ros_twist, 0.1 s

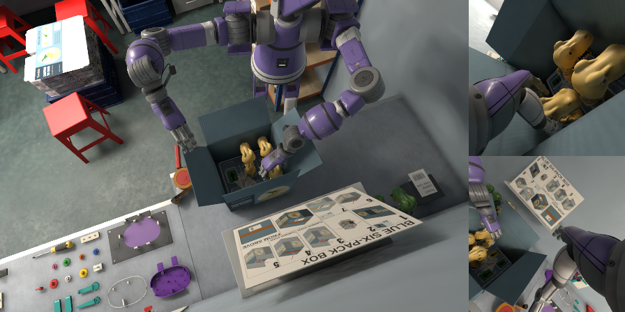R 468 -372 1315, 17 0 -99, 81 57 14, 96, tips 15 -36 106, 21 130 107, 4 130 109, -13 131 104. L 506 -54 989, 22 17 -96, -35 93 9, 64, tips 15 -7 124, 21 -85 126, 3 -85 125, -12 -86 121. Base. Camera 839 -136 2097, -34 -7 -94, -1 100 -8

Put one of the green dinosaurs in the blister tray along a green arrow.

right_twist: {linear: {x: 0.000, y: 0.000, z: 0.000}, angular: {x: 0.00, y: 0.00, z: 0.00}}
right_gripper: {position: 0.096}
right_thumb: {thumb_x: 0.000, thumb_y: 0.000, thumb_z: 0.000}
right_index: {index_x: 0.000, index_y: 0.000, index_z: 0.000}
right_middle: {middle_x: 0.000, middle_y: 0.000, middle_z: 0.000}
right_ring: {ring_x: 0.000, ring_y: 0.000, ring_z: 0.000}
left_twist: {linear: {x: 0.000, y: 0.000, z: 0.035}, angular: {x: 0.00, y: 0.00, z: 0.00}}
left_gripper: {position: 0.064}
left_thumb: {thumb_x: 0.000, thumb_y: 0.000, thumb_z: 0.000}
left_index: {index_x: 0.000, index_y: 0.000, index_z: 0.000}
left_middle: {middle_x: 0.000, middle_y: 0.000, middle_z: 0.000}
left_ring: {ring_x: 0.000, ring_y: 0.000, ring_z: 0.000}
cmd_vel: {linear: {x: 0.000, y: 0.000}, angular: {z: 0.00}}
